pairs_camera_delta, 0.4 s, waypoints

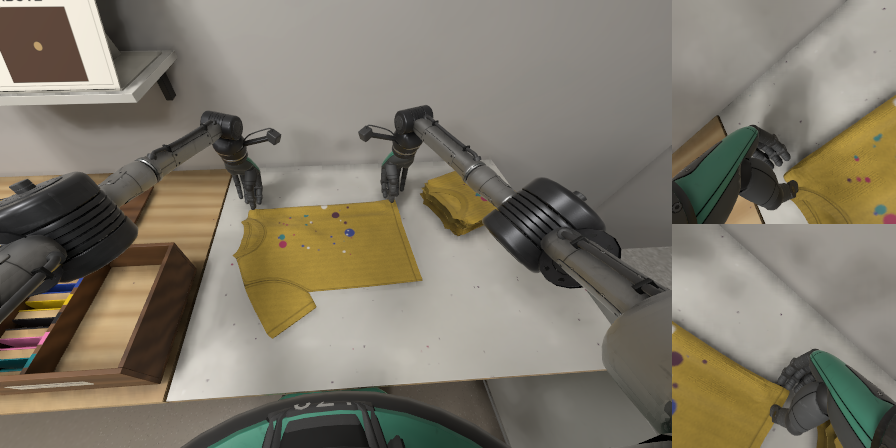R 150 -80 715, 3 93 36, -6 -36 93, 30, tips 15 25 124, 21 69 125, 4 69 125, -12 70 122, -28 72 109. L -222 -60 696, 3 94 35, 6 35 -93, 29, tips 15 -25 125, 21 -69 126, 4 -69 125, -12 -69 122, -28 -72 109. Base. Head -5 48. Camera 1372, 0 -63 -78

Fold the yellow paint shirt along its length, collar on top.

R: position x=+0 y=-20 z=-16 rotation rx=+0.0 ry=+0.0 rz=+0.0 grip=+10 thumb thumb_x=+0 thumb_y=-5 thumb_z=+0 index index_x=+0 index_y=+5 index_z=+0 middle middle_x=+0 middle_y=+5 middle_z=+0 ring ring_x=+0 ring_y=+5 ring_z=+0 little little_x=+0 little_y=+5 little_z=+0 | L: position x=-1 y=-20 z=-16 rotation rx=+0.0 ry=-0.1 rz=+0.0 grip=+11 thumb thumb_x=+0 thumb_y=+6 thumb_z=+0 index index_x=+0 index_y=-5 index_z=+0 middle middle_x=+0 middle_y=-6 middle_z=+0 ring ring_x=+0 ring_y=-6 ring_z=+0 little little_x=+0 little_y=-5 little_z=+0
